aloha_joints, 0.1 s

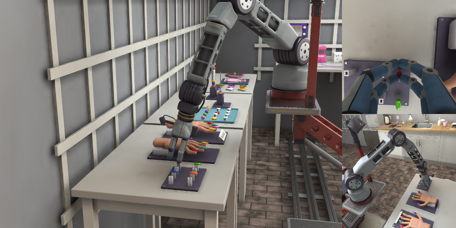R joints -53 55 97 148 -22 -12, 650 469 57, 26 2 -97, 6 -100 0, 0, tips 18 -7 145, 18 6 145, -18 9 145, -18 -9 145. Torso joints 500. Camera 324 1876 606, 23 -94 -26, -97 -23 -2
[-0.922, 0.955, 1.691, 2.588, -0.377, -0.202, 0.00, 0.018, -0.007, 0.145, 0.018, 0.006, 0.145, -0.018, 0.009, 0.145, -0.018, -0.009, 0.145, 0.500]

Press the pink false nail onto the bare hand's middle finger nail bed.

[-0.923, 0.954, 1.692, 2.586, -0.376, -0.198, 0.00, 0.018, -0.006, 0.144, 0.018, 0.004, 0.144, -0.018, 0.006, 0.144, -0.018, -0.007, 0.144, 0.500]
